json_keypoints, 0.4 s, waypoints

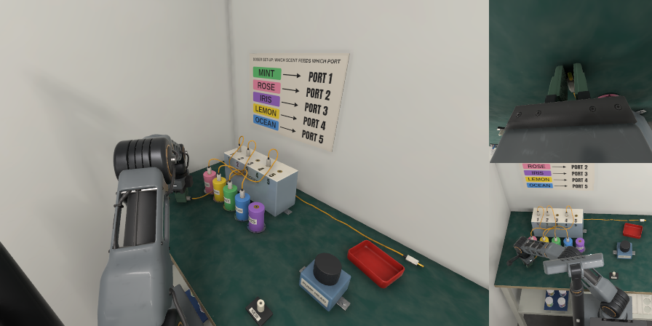R 333 497 15, 0 -1 -100, 67 74 -1, 15. Base. Camera 94 -205 530, 55 69 -47, 78 -63 -2
{"arm": {"points": [333.1, 497.6, 135.3, 321.3, 483.9, 15.5, 344.5, 509.4, 15.2]}, "base": [0.0, 0.0, 0.000]}

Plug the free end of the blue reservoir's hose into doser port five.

{"arm": {"points": [331.6, 513.6, 133.3, 322.9, 507.6, 13.4, 339.3, 519.5, 13.3]}, "base": [0.2, 0.0, 0.001]}
